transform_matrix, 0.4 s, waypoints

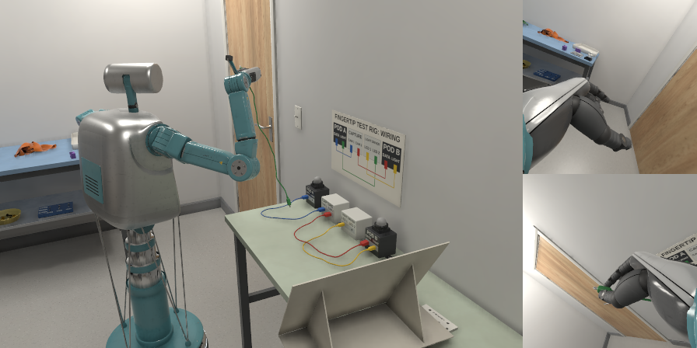R 386 -286 632, 31 95 0, 95 -31 0, 1, tips 17 36 124, 16 59 125, 7 46 62. L 317 453 113, 91 -1 -42, 0 -100 0, 57, tips 15 2 124, 15 -96 125, 6 -44 74. Base. Camera -718 -1605 849, 62 70 -35, 74 -68 -4
right matrix: -0.002 0.951 0.311 0.386 0.001 -0.311 0.951 -0.286 1.000 0.003 -0.001 0.632; gripper: 0.001; thumb: 0.017 0.036 0.124; index: 0.016 0.059 0.125; middle: 0.007 0.046 0.062
left matrix: 0.424 -0.005 0.906 0.317 0.000 -1.000 -0.005 0.453 0.906 0.002 -0.424 0.113; gripper: 0.057; thumb: 0.015 0.002 0.124; index: 0.015 -0.096 0.125; middle: 0.006 -0.044 0.074
base: 0.000 0.000 0.000

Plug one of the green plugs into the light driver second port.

right matrix: -0.002 0.951 0.310 0.386 0.001 -0.310 0.951 -0.288 1.000 0.002 0.000 0.632; gripper: 0.000; thumb: 0.017 0.048 0.120; index: 0.018 0.047 0.121
left matrix: 0.424 -0.004 0.906 0.317 -0.001 -1.000 -0.004 0.452 0.906 0.000 -0.424 0.114
base: 0.001 0.001 0.000
